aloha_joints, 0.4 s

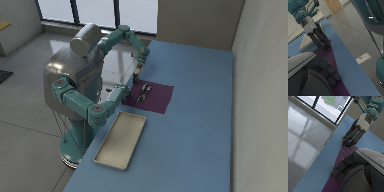R joints 108 28 -100 123 86 -41 12, 375 35 16, -13 6 -99, 9 99 5, 42, tips 15 18 124, 21 75 125, 4 75 126. L joints 115 84 -108 127 120 -59 -50, 373 254 16, -13 -6 -99, -13 99 -5, 43, tips 16 -17 125, 21 -75 126, 4 -75 125. Torso joints 149. Base. Camera 859 -1042 1060, -23 72 -66, 95 31 0
[2.001, 1.472, -1.877, 2.213, 2.099, -1.024, -0.869, 0.45, 0.016, -0.017, 0.125, 0.021, -0.075, 0.126, 0.004, -0.075, 0.125, 1.887, 0.493, -1.754, 2.142, 1.498, -0.707, 0.213, 0.44, 0.015, 0.018, 0.124, 0.021, 0.075, 0.125, 0.004, 0.075, 0.126, 0.149, 0.000, 0.000, 0.000]

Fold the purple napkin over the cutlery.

[1.991, 1.456, -1.881, 2.216, 2.092, -1.004, -0.862, 0.29, 0.015, -0.023, 0.125, 0.021, -0.064, 0.126, 0.004, -0.066, 0.125, 1.879, 0.474, -1.755, 2.125, 1.492, -0.706, 0.216, 0.21, 0.015, 0.022, 0.124, 0.021, 0.068, 0.125, 0.004, 0.068, 0.125, 0.148, 0.000, 0.000, 0.000]
